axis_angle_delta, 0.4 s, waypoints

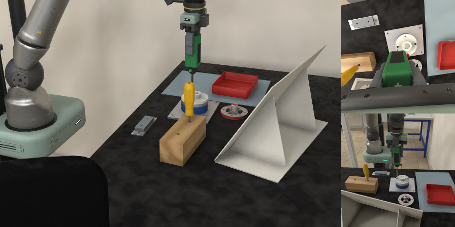R 507 248 964, -2 1 -100, 8 100 1, 42. Camera 929 -1154 1441, -30 85 -44, 94 33 0

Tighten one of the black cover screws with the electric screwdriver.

position: -0.1 -0.1 -0.3; gripper: 3.2
